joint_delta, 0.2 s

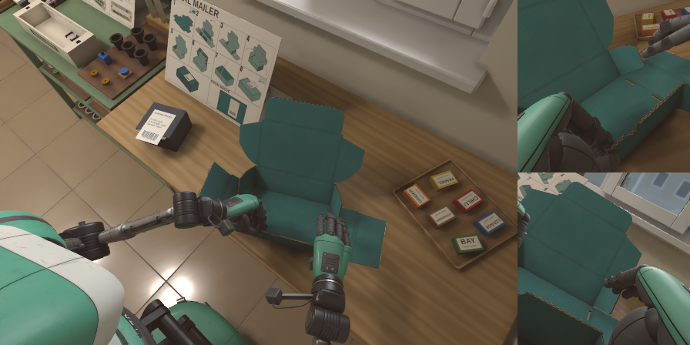R joints 5 24 -5 126 43 -50 -7, 505 -126 76, 37 36 -85, 79 36 50, 96, tips 15 -12 123, 21 106 124, 4 106 125, -13 107 122, -28 104 102. L joints 22 22 -35 127 14 -80 57, 451 4 55, 2 -44 -90, -100 -3 0, 0, tips 17 -33 124, 21 -47 125, 5 -43 122, -12 -44 120, -28 -49 109. Torso joints 204. Base. Camera 257 -258 870, 33 39 -86, 66 -75 -9

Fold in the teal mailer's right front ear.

R498501499494502507494500t500501500i500499501m500500500r500500500l500500500 L499501500498503504497500t493474488i497520489m500503499r500501499l500500500 B500500500
